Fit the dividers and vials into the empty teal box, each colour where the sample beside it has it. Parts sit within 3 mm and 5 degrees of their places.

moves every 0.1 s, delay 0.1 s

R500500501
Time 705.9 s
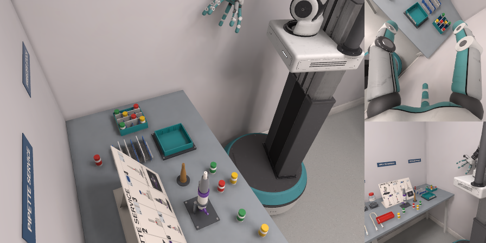C545 R546625543454578457461525588158t500410647i585472647m553573647r447573647l415472647e637513521

Ri502499499l498499499
Ri510497495l490497495
Ri519494490l481494490
Ri518494489l482494489
Ri517495487l483495487
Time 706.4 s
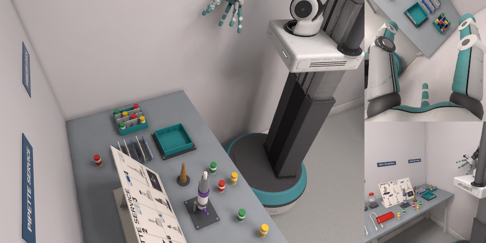C545 R546625543454578457461525588158t500410647i603466638m553573647r447573647l397466638e636513521

hold
Ri509497492l491497492
hold
Ri504498496l496498496
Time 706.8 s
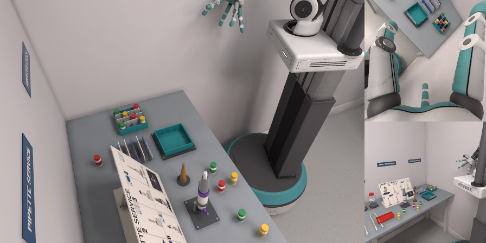C545 R546625543454578457461525588158t500410647i610464632m553573647r447573647l390464632e636513521

R502502499502497499500t500504500m498497500r502497500
R504506496505493498500t500507500m496494500r504494500
R507511494510487496500t500510500i501500499m494492500r506492500l499500499
R510515492514482495500t500510500m494492500r506492500
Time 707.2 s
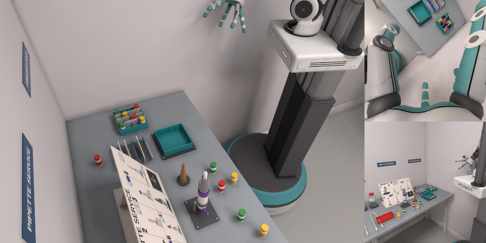C545 R548628541461583459452519585148t500418647i612463629m548567647r452567647l388463629e636513521

R510516493516479495500t500508500m494492500r506492500
R509516495517477495500t500506500m494492500r506492500
R506514497518476496500t500505500m494491500r506491500
R503511498518476498500t500506500m494491500r506491500
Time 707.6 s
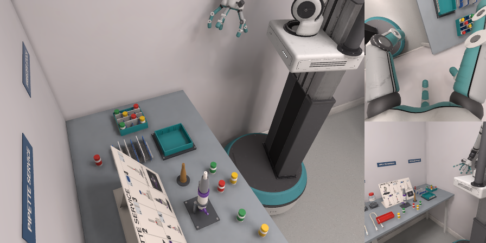C545 R552635539478593470429506570128t500426647i613463629m542558647r458558647l387463629e636513523

R499508499518476499500t500507500m494491500r506491500
R496506499517476500500t500507500m493491500r507491500
R493504498517475502500t500508500m493491500r507491500
R489502495516475503500t500508500m493491500r507491500
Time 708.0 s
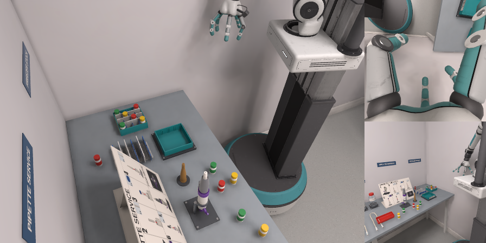C545 R551639539487599490408492538104t500435647i613463629m534547647r466547647l387463629e635512524

R485500484512478504500t500508500m493491500r507491500
R481499469506481507500t500508500m493491500r507491500
R483498466502486507500t500509500m493491500r507491500
R488498474500491505500t500510500m493490500r507490500
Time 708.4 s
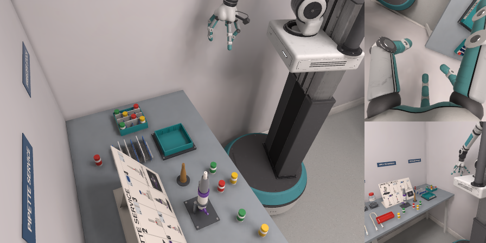C545 R542639528480598501402480502076t500447647i613463629m525535647r475535647l387463629e633512525

R493499486499496503500t500510500m493490500r507490500
R498499496499499501500t500510499m493490499r507490499
R500499500t500511499m493490499r507490499
Rt500511500m493491500r507491500
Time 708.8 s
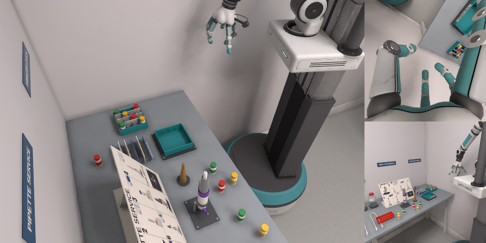C545 R540639524477597500403477499048t500460646i613463629m517523647r483523647l387463629e633512526

Rt500511500m493491500r507491500
Rt500511500m493490500r507490500
Rt500511500m497495500r503495500
R501499502t500511500m497495499r503495499
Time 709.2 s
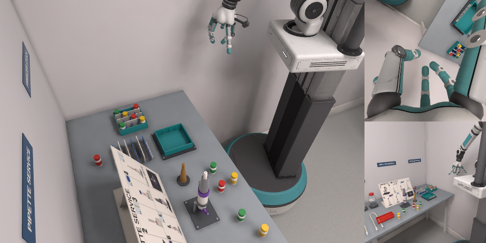C545 R540639524477597500403477499022t500474647i613463629m509513647r491513647l387463629e633512526

Rt500511500
Rt500507499m499499499r501499499
Rt500507496i497501502m494492496r506492496l503501502
Rt500501500i500500501m499499500r501499500l500500501
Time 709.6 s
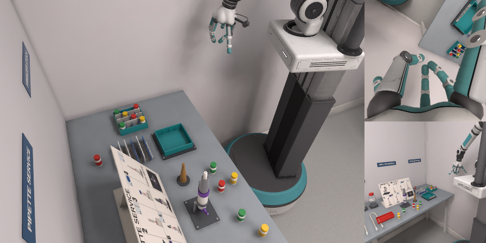C545 R540639524477597500403477499009t500485645i612464630m507509646r493509646l388464630e633512526

Rt500501501m501501501r499501501 B501501501
Rt500507496i499500502m495496496r504496496l501500502 B506504505
R500500501t500500501i501500499m500501501r500501501l499500499 B515509513
Rt500499501m500501500r500501500 B524515521
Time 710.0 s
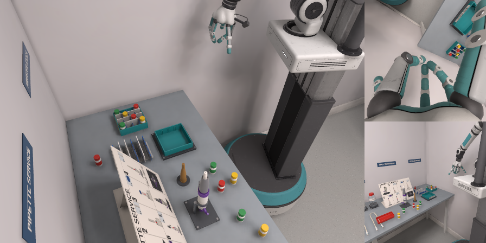C545 R538638521477597499403477497004t500490644i611464630m506507645r493507645l389464630e630512523

Rt500504498i498501502m496496497r505496497l502501502 B533521528
Rt500499501i501500499m500502501r500502501l499500499 B540525535
Rt500501499i500500501m498499499r502499499l500500501 B544529539
Rt500506497i496501504m495496496r505496496l504501504 B547531542
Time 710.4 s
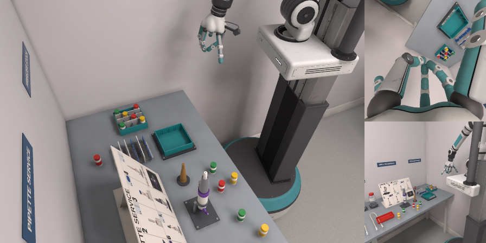C545 R523639497477597497404477487006t500489645i612464630m507508646r493508646l388464630e615512509

Rt500499502i501499499m500502501r500502501l499499499 B548532543
B546530542
B543528538
Ri503499497l497499497 B538525534
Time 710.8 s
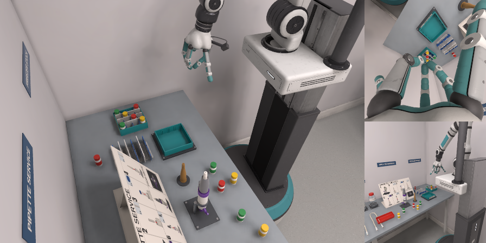C545 R510639469478597495406477476007t500489646i611464631m507509646r493509646l389464631e602512494

B532521529
B524515521
B514509513
B505503505
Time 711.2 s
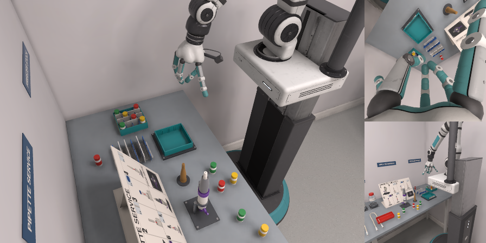C545 R503639449478597493408477469008t500488647i612463630m507510647r492510647l388463630e591512480

hold
hold
hold
hold
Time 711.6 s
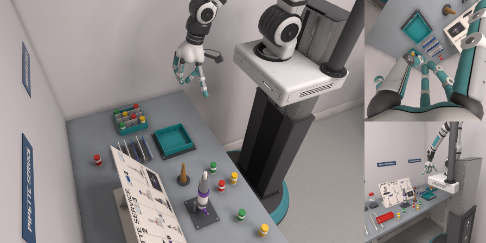C545 R503639449478597493408477468008t500488647i612463630m507510647r492510647l388463630e590512479

hold
hold
hold
R500500501
R500503501e500504500
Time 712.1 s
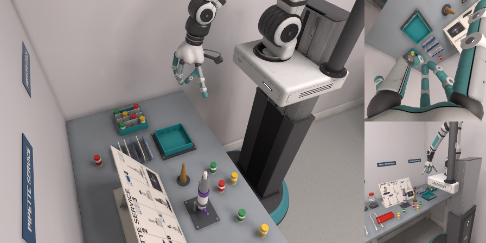C545 R503639448478597493408477468008t500488647i612463630m507510647r492510647l388463630e590512479

R500509501e500510500
R500516501e500516500
R500521501e499520499
R500525501e496521499
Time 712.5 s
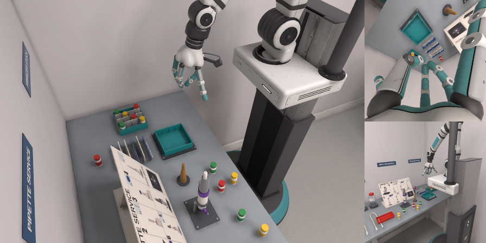C545 R503643448478597493408477468008t500488647i612463630m507510647r492510647l388463630e590516478

R500523501e498520499
R500520501e500520500
R500520501e500520500
R501520501e500520500
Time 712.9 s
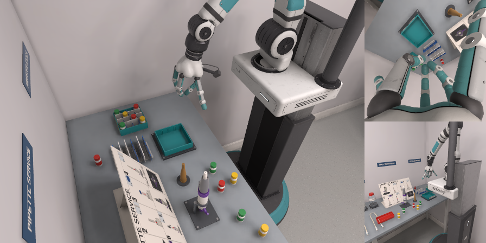C545 R503654448478597493408477468008t500488647i612463630m507510647r492510647l388463630e589525478

R500518501e501520501
R500519501e501520500
R500519501e501520500
R500519501e501520500
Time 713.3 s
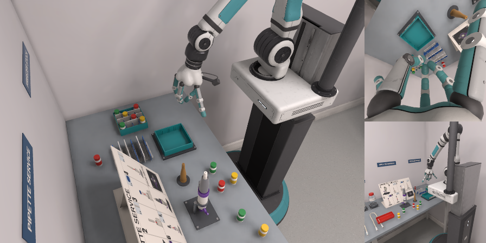C545 R503663448478597493408477468008t500488647i612463630m507510647r492510647l388463630e589535478

R500519501e500520500
R500520501e500520500
R500518501e502520501
R500513501e506520502
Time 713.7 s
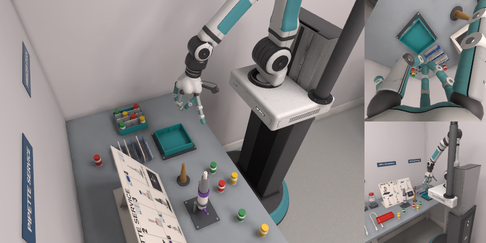C545 R503672448478597493408477468008t500488647i612463630m507510647r492510647l388463630e589544478

R500507501e505513502
hold
hold
hold
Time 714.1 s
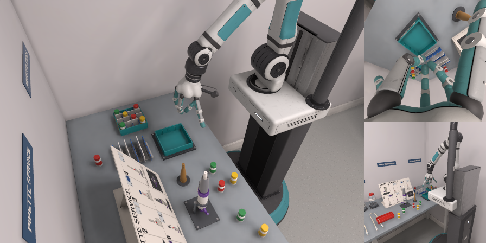C545 R503675448478597493408477468008t500488647i612463630m507510647r492510647l388463630e590549479

hold
hold
R499508505500503499500
R497517508499506499500
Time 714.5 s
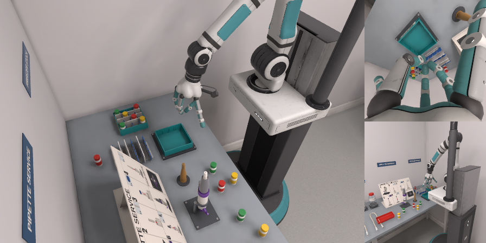C545 R503675448478597493408477468008t500488647i612463630m507510647r492510647l388463630e590549479

R495521509499507499500
R495522509500505499500
R495522509501502499500
R496522509
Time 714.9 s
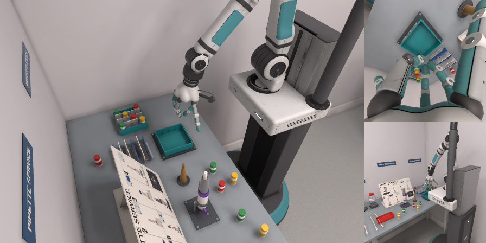C545 R501684452480598494405479477008t500488647i612463630m507510647r492510647l388463630e581549476

R496520509501500499500
R497517508
R497512506
R499507504
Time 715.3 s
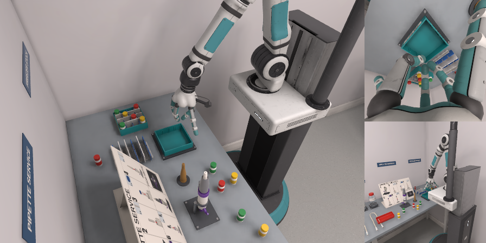C545 R499693455481598495405481477008t500488647i612463630m507510647r492510647l388463630e571551474

R500503502
hold
hold
hold
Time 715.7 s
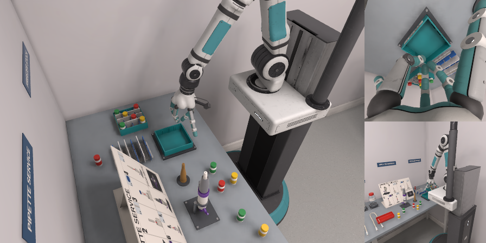C545 R499695456481598495405480477008t500488647i612463630m507510647r492510647l388463630e569551473

hold
R491502497
R479504492500498500500
R466506486501497500500
R457507481501496500500
